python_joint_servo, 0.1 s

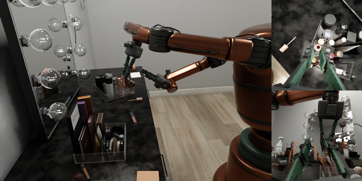R joints 72 9 -73 36 -142 -66 18, 679 244 115, 17 81 57, 90 -37 25, 40. L joints 98 54 -78 62 -110 99 105, 750 357 129, 10 48 -87, 98 -19 0, 18. Torso joints 248. Camera -116 1161 564, 63 -65 -42, -73 -68 -5
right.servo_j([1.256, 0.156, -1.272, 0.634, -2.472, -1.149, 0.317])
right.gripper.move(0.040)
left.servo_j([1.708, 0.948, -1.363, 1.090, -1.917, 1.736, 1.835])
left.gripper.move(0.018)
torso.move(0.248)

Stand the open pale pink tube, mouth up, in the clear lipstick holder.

left.servo_j([1.701, 0.947, -1.364, 1.086, -1.920, 1.727, 1.834])
left.gripper.move(0.009)
